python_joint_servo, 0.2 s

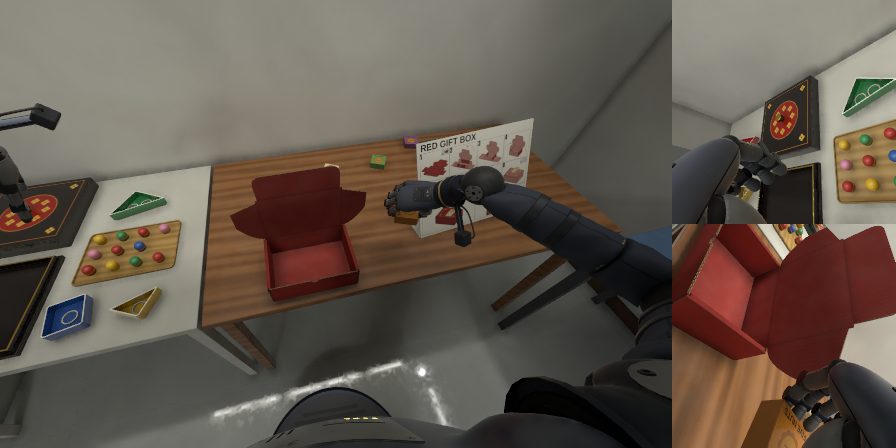R joints 34 60 -43 107 -110 48 133, 544 -261 962, 41 -14 -90, 32 95 0, 53, tips 15 11 125, 21 78 125, 4 79 126, -12 78 122, -27 83 109. L joints 49 58 -23 101 31 -109 37, 529 497 1148, -16 21 -97, -81 -59 0, 84, tips 15 3 124, 21 -97 125, 3 -97 125, -13 -97 122, -27 -95 107. Torso joints 782. Base. Head -9 52. Camera 125 -12 1487, 61 -9 -78, -15 -99 0
right.servo_j([0.588, 1.044, -0.759, 1.866, -1.915, 0.841, 2.327])
right.gripper.move(0.053)
right.move_thumb(0.015, 0.011, 0.125)
right.move_index(0.021, 0.078, 0.125)
right.move_middle(0.004, 0.079, 0.126)
right.move_ring(-0.012, 0.078, 0.122)
right.move_little(-0.027, 0.083, 0.109)
left.servo_j([0.858, 1.016, -0.396, 1.755, 0.548, -1.900, 0.646])
left.gripper.move(0.084)
left.move_thumb(0.015, 0.003, 0.124)
left.move_index(0.021, -0.097, 0.125)
left.move_middle(0.003, -0.097, 0.125)
left.move_ring(-0.013, -0.097, 0.122)
left.move_little(-0.027, -0.095, 0.107)
torso.move(0.782)
base.move(0.000, 0.000, 0.000)
head.move(-0.150, 0.901)

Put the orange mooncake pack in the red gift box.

right.servo_j([0.552, 1.171, -0.715, 2.014, -1.819, 0.850, 2.320])
right.gripper.move(0.038)
right.move_thumb(0.015, 0.032, 0.122)
right.move_index(0.021, 0.067, 0.124)
right.move_middle(0.004, 0.072, 0.124)
right.move_ring(-0.013, 0.075, 0.121)
left.servo_j([0.857, 1.017, -0.396, 1.756, 0.548, -1.899, 0.647])
left.move_thumb(0.015, 0.002, 0.124)
left.move_index(0.021, -0.096, 0.125)
left.move_middle(0.004, -0.097, 0.125)
left.move_little(-0.028, -0.097, 0.106)
head.move(-0.147, 0.901)
